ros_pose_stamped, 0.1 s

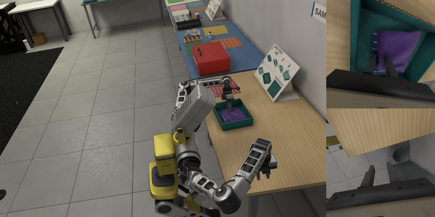R 384 -264 953, 9 0 -100, 100 -3 9, 33. L 413 423 841, 2 -31 -95, 7 -95 31, 25. Base. Camera 12 -1025 2006, -4 80 -59, 99 -7 -15
right_pose: {position: {x: 0.3844, y: -0.2640, z: 0.9528}, orientation: {x: 0.718, y: 0.695, z: 0.032, w: 0.029}}
right_gripper: {position: 0.0332}
left_pose: {position: {x: 0.4128, y: 0.4225, z: 0.8412}, orientation: {x: 0.987, y: 0.036, z: 0.004, w: 0.156}}
left_gripper: {position: 0.0255}
base: {forward: 0.0000, left: 0.0000, turn_left: 0.000}

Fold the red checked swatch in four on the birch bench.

right_pose: {position: {x: 0.3843, y: -0.2642, z: 0.9528}, orientation: {x: 0.718, y: 0.695, z: 0.033, w: 0.029}}
left_pose: {position: {x: 0.4124, y: 0.4304, z: 0.8523}, orientation: {x: 0.995, y: 0.036, z: 0.004, w: 0.088}}
